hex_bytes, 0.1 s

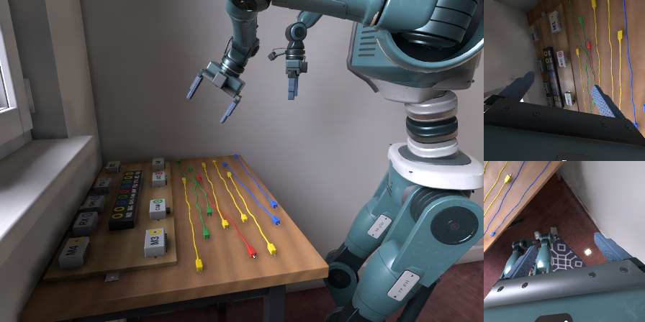R 185 125 1184, 0 100 0, 25 0 97, 110. L -102 137 953, -54 83 10, 81 55 -21, 110. Base. Camera 1155, 0 30 95, 100 0 0

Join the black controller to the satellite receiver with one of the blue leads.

8008008008008008000007D58297FC7E17A97D1000800800800
